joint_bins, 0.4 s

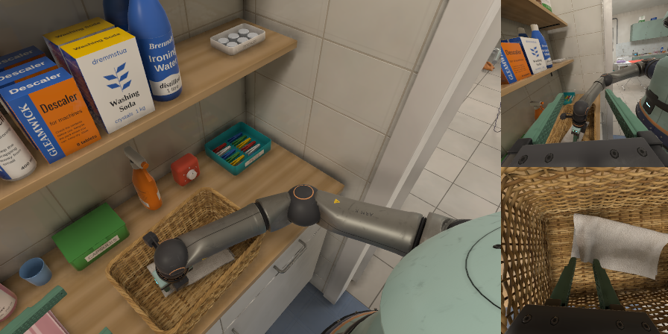R joints 80 -10 -91 58 -113 80 77, 514 98 943, 27 0 -96, -11 -99 -3, 32. L joints 35 51 15 102 -48 87 -37, 388 256 1314, 19 -98 -7, -98 -18 -4, 80. Torso joints 414. Camera 141 200 1725, 48 -49 -73, -72 -69 -1

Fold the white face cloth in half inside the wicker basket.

120 125 125 117 126 119 123 95 128 128 128 128 128 128 128 255 128
